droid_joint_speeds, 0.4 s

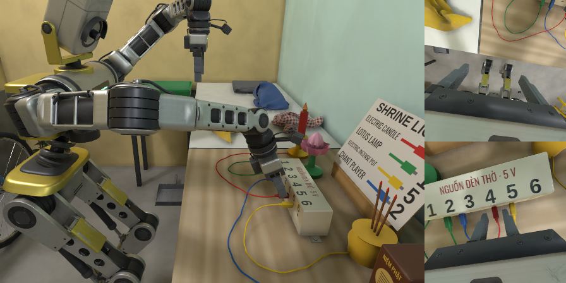R joints 103 27 -117 74 -91 55 -134, 628 -171 62, 42 2 -91, 6 -100 0, 32. L joints 134 27 -103 91 -51 98 -117, 393 95 308, 0 0 -100, 0 -100 0, 110. Torso joints 282. Base. Camera 463 -799 478, -3 91 -41, 100 4 1

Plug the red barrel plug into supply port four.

[0.47, 0.28, -0.03, 0.62, 0.08, 0.24, 0.22, 0.34, 0.00, 0.00, 0.00, 0.00, 0.00, 0.00, 0.00, 0.00, 0.000, 0.000, 0.000, 0.000]
